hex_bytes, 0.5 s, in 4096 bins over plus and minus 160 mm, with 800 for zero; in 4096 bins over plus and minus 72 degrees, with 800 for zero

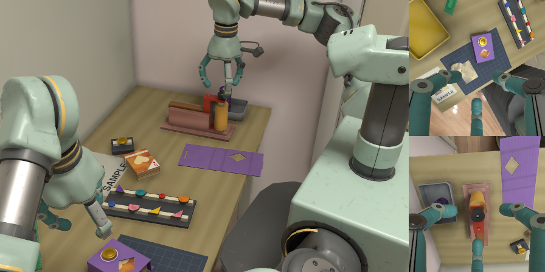R 64 591 1110, 0 100 -1, -78 -1 -63, 71, tips 0 -42 144, 40 23 145, -37 22 145. L -170 509 515, 7 97 25, 24 -26 93, 51, tips 0 34 147, 29 -18 147, -28 -17 147. Base. Camera 744, 1 56 83, 100 -2 0

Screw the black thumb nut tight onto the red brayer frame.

9B27694DC80080080078E8007F18068047F47FD8037F37FF800800800800800800A5E800800800800800800800800800800800800
